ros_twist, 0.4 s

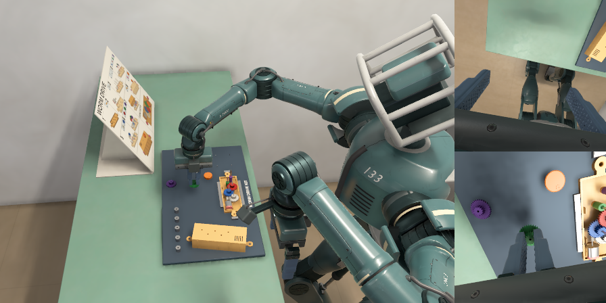R 514 -254 68, 0 -1 -100, -100 0 0, 12. L 359 208 326, 0 0 -100, 0 -100 0, 110. Base. Camera 544 720 1047, -10 -74 -66, -99 11 2

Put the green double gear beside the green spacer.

right_twist: {linear: {x: -0.183, y: -0.022, z: 0.065}, angular: {x: 0.00, y: 0.00, z: 0.00}}
right_gripper: {position: 0.000}
left_twist: {linear: {x: 0.000, y: 0.000, z: 0.000}, angular: {x: 0.00, y: 0.00, z: 0.00}}
left_gripper: {position: 0.110}
cmd_vel: {linear: {x: 0.000, y: 0.000}, angular: {z: 0.000}}
